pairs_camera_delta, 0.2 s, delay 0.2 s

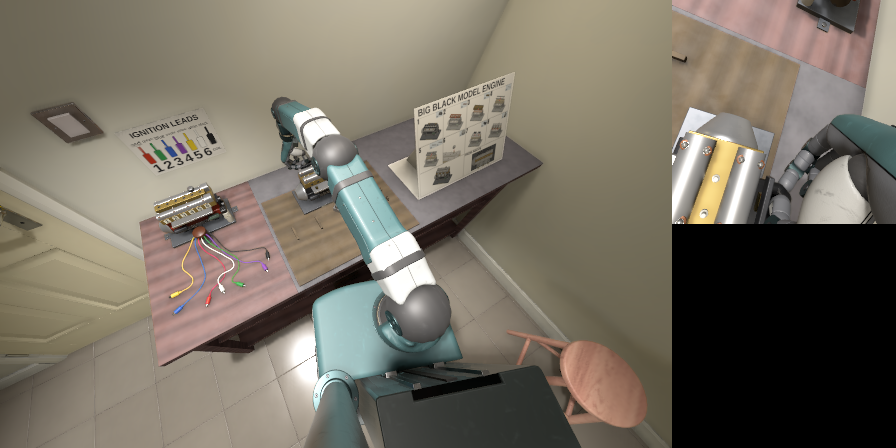R -130 -231 921, 60 37 71, -80 34 50, 0, tips 17 35 106, 19 56 108, 7 44 69. Base. Head -9 60. Camera 1709, 0 -50 -87

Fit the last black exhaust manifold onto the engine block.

position x=+1 y=+8 z=+7 rotation rx=+0.0 ry=+0.4 rz=+0.6 grip=+1 thumb thumb_x=+0 thumb_y=+2 thumb_z=-1 index index_x=+0 index_y=-2 index_z=-1 middle middle_x=+0 middle_y=+0 middle_z=+0 | base forward=+0 left=+0 turn_left=+0.0
